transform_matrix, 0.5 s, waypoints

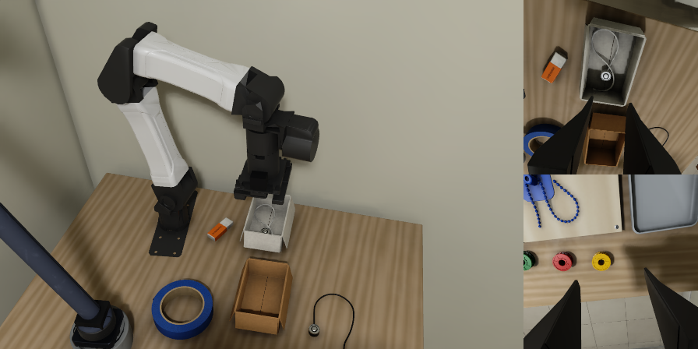R 398 -294 121, -6 4 -100, 4 100 3, 75. L 270 285 129, 2 -2 -100, 99 -11 2, 40. Camera 320 -426 821, -7 74 -67, 100 9 0
right matrix: -0.997 0.042 -0.057 0.398 0.040 0.999 0.036 -0.294 0.059 0.034 -0.998 0.121; gripper: 0.075
left matrix: 0.113 0.993 0.023 0.270 0.993 -0.113 -0.018 0.285 -0.015 0.024 -1.000 0.129; gripper: 0.040

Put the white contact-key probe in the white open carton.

left matrix: 0.097 0.995 0.021 0.267 0.995 -0.097 0.021 0.289 0.023 0.019 -1.000 0.134
